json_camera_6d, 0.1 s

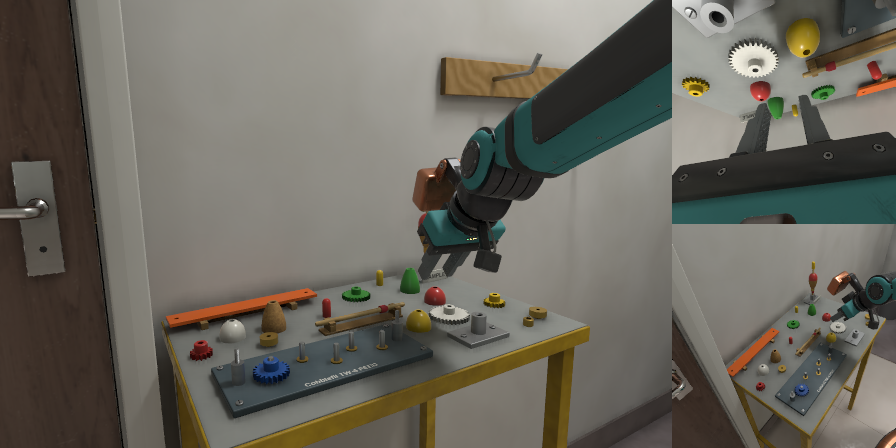R 164 73 703, -19 66 72, -95 7 -32, 35. Camera 289, -2 -98 -17
{"arm": {"position": [0.164, 0.073, 0.703], "rotation": [0.259, 0.746, -0.613, -0.946, 0.069, -0.316], "gripper": 0.035}}

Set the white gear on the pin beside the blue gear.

{"arm": {"position": [0.189, 0.086, 0.723], "rotation": [0.256, 0.747, -0.614, -0.950, 0.076, -0.303], "gripper": 0.035}}
